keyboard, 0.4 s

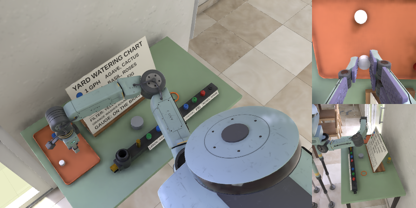R -344 1107 478, -1 100 0, -66 -1 75, 20. Base. Camera 1160, 0 85 53, 100 0 0

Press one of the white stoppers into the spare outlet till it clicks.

> d83 r15 w30 x20
